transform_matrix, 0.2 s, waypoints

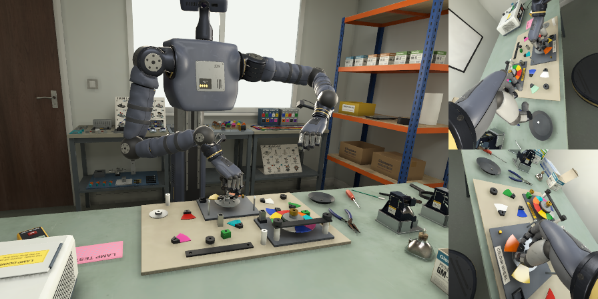R 355 -22 56, -5 4 -100, 84 54 -2, 14, tips 15 27 125, 15 67 126, 7 44 69, -10 41 62, -21 40 56. L 401 270 188, 0 0 -100, -34 94 0, 17, tips 17 -25 106, 17 -69 108, 6 -44 74, -10 -40 66, -22 -39 60. Base. Camera 1148 -489 444, -85 47 -24, 47 88 3
right matrix: -0.540 0.840 -0.049 0.355 0.839 0.542 0.038 -0.022 0.058 -0.021 -0.998 0.056; gripper: 0.014; thumb: 0.015 0.027 0.125; index: 0.015 0.067 0.126; middle: 0.007 0.044 0.069; ring: -0.010 0.041 0.062; little: -0.021 0.040 0.056
left matrix: -0.939 -0.344 -0.003 0.401 -0.344 0.939 -0.001 0.270 0.003 0.000 -1.000 0.188; gripper: 0.017; thumb: 0.017 -0.025 0.106; index: 0.017 -0.069 0.108; middle: 0.006 -0.044 0.074; ring: -0.010 -0.040 0.066; little: -0.022 -0.039 0.060
base: 0.000 0.000 0.000

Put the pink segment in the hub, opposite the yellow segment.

right matrix: -0.605 0.795 -0.048 0.355 0.795 0.606 0.026 -0.024 0.050 -0.022 -0.999 0.072; gripper: 0.018; thumb: 0.015 0.024 0.124; index: 0.015 0.070 0.125; middle: 0.006 0.044 0.071; ring: -0.010 0.040 0.064; little: -0.021 0.039 0.058
left thumb: 0.017 -0.024 0.107; index: 0.016 -0.069 0.108; middle: 0.006 -0.043 0.074; ring: -0.010 -0.040 0.065; little: -0.021 -0.040 0.060
